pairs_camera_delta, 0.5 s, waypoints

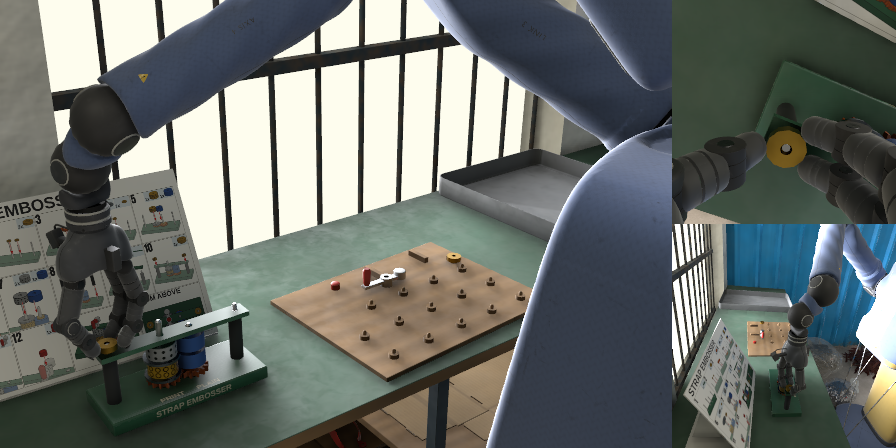R -333 164 1199, 1 92 40, 58 -33 75, 23, tips 0 -24 176, 15 21 178, -15 21 178. Camera 1581, 0 -92 -40

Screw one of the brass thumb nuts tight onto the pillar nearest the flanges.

position x=-1 y=-1 z=+1 rotation rx=+0.5 ry=+36.6 rz=+15.8 grip=-19 thumb thumb_x=+0 thumb_y=+7 thumb_z=-2 index index_x=+0 index_y=-6 index_z=-2 middle middle_x=+0 middle_y=-7 middle_z=-2
